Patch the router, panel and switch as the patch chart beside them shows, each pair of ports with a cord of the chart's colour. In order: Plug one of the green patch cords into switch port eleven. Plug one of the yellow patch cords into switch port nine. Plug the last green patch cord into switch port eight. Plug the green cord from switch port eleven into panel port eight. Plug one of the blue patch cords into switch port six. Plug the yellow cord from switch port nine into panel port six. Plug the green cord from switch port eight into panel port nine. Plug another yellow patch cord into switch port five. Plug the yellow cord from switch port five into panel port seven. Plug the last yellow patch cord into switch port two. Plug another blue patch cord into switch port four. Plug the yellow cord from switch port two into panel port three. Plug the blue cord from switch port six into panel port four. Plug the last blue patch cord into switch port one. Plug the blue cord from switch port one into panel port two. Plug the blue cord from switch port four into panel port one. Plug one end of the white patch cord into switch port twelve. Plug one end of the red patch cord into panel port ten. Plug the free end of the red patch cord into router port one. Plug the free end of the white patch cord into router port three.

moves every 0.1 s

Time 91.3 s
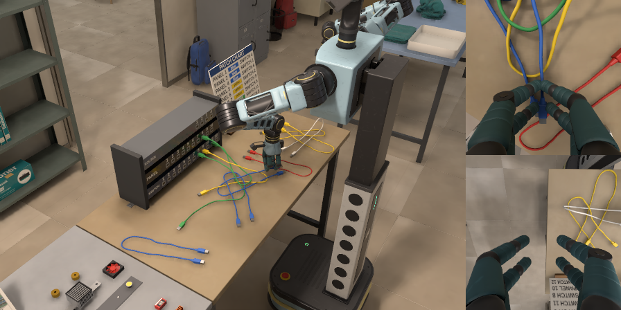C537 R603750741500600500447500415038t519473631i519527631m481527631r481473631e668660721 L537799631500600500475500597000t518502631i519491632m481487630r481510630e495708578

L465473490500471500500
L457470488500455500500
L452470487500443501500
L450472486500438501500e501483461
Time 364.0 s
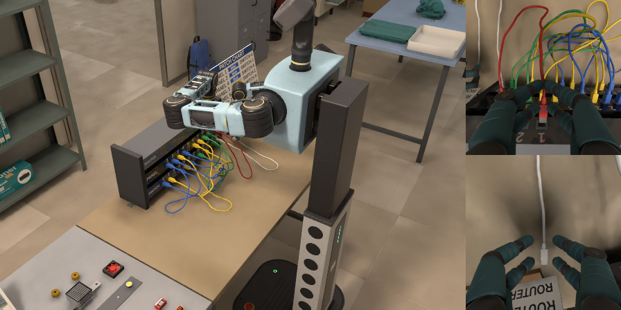C537 R504798689500600500424500436026t519479631i519521631m481521631r481479631e579728681 L474757638500600500447500415000t519508632i519493632m481489630r481512631e455694563

hold
hold
hold
L499499499
R500499498
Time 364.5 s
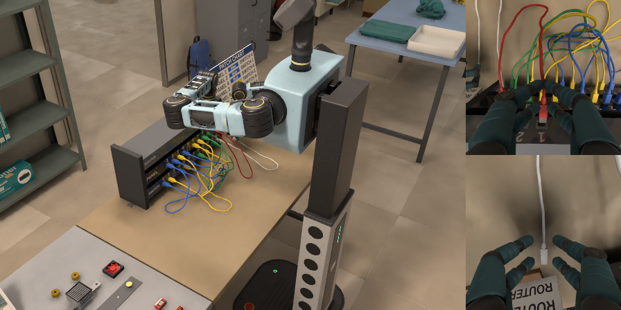C537 R504798689500600500424500435026t519479631i519521631m481521631r481479631e579728681 L473757638500600500447500415000t519508632i519493632m481489630r481512631e455694563

hold
R500499498 L500499498
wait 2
L501501500
L501502501
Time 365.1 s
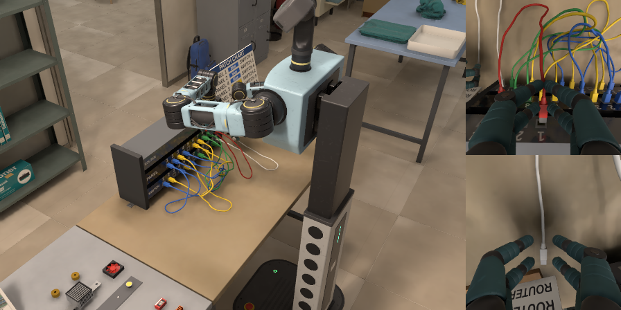C537 R503798689500600500424500435026t519479631i519521631m481521631r481479631e579728681 L473757638500600500448500415000t519508632i519493632m481489630r481512631e455694563

L500502502
L498500502e501497503
L495499502
L494499502
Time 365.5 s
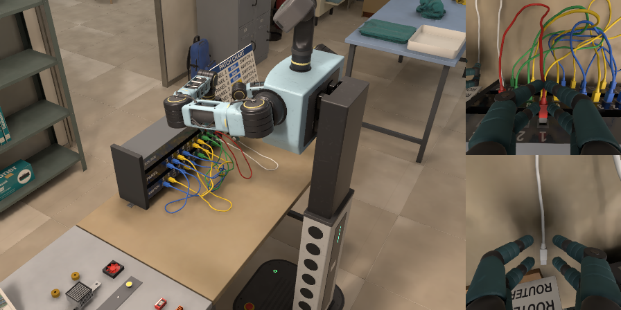C537 R504798689500600500424500435026t519479631i519521631m481521631r481479631e579728681 L473758639500600500448500415000t519508632i519493632m481489630r481512631e455693564

L492498503
L491498505
L490497506
L489497506
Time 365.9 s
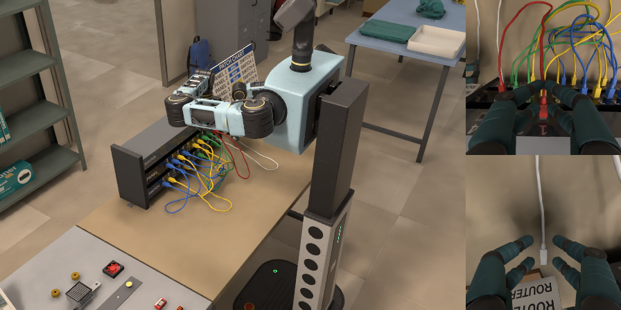C537 R504798689500600500424500435026t519479631i519521631m481521631r481479631e579728681 L470757640500600500447500415000t519508632i519493632m481489630r481512631e456693566

L490498505m500542466
L491500504
L495500502
L498499499
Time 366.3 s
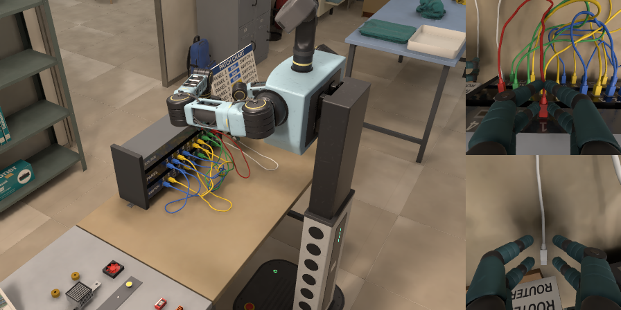C537 R504798689500600500424500435026t519479631i519521631m481521631r481479631e578728681 L469757641500600499447500415000t519508632i519493632m481489630r481512631e456693566

L499498499
hold
hold
R500505499
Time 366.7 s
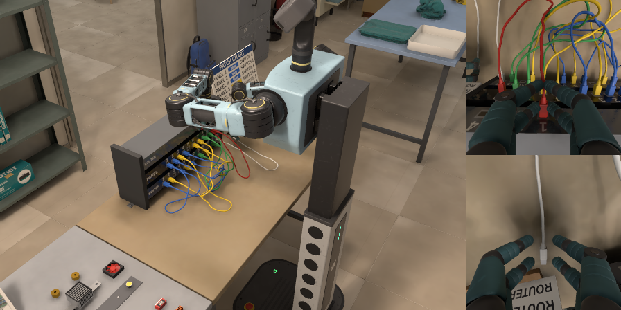C537 R503798689500600500424500435026t519479631i519521631m481521631r481479631e578728681 L469757641500600500447500415000t519508632i519493632m481489631r481512631e456693566

R500511499
R499516499
R500517499
R499514499
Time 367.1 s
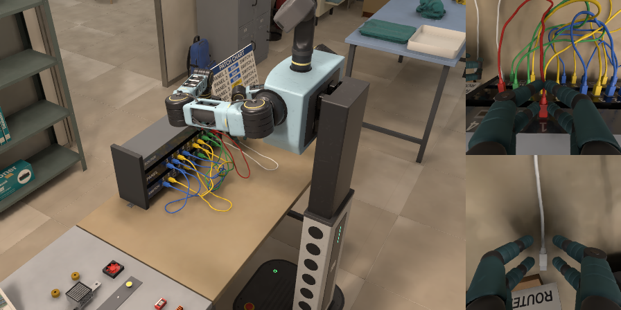C537 R503803689500600500424500435026t519479631i519521631m481521631r481479631e577729680 L469757641500600500447500415000t519508632i519493632m481489631r481512631e456693566

R500510499
hold
hold
hold
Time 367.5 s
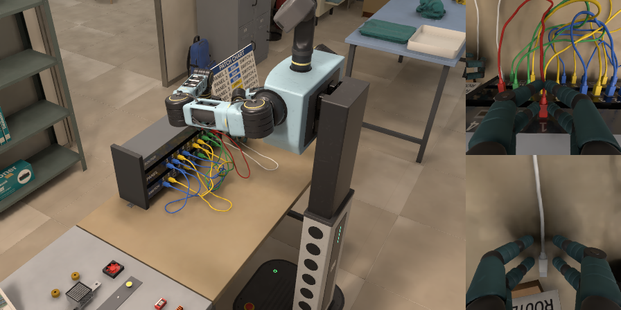C537 R503805689500600500424500435026t519479631i519521631m481521631r481479631e577730679 L469757641500600500447500415000t519508632i519493632m481489631r481512631e456693566

hold
Rt500505500i500495500m500496500r500505500
hold
Rt500505500r500505500
Rt500505500i500495500m500496500r500505500
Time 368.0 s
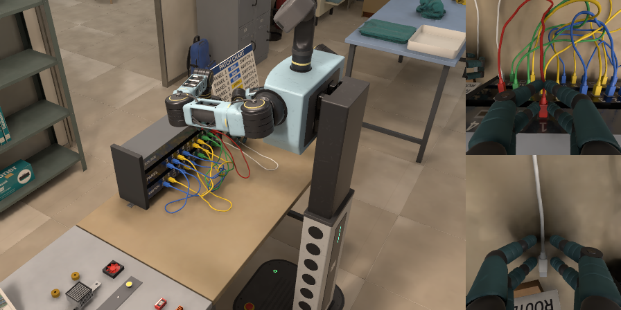C537 R503805689500600500424500435017t519484631i519516631m481518631r481483631e577730679 L469757641500600500447500415000t519508632i519493632m481489631r481512631e456693566

Rt500505500i500495500m500496500r500505500
Rt500505500i500495500m500496500r500505500
Rt500505500i500495500m500496500r500505500
Rt500505500i500495500m500499500r500501500
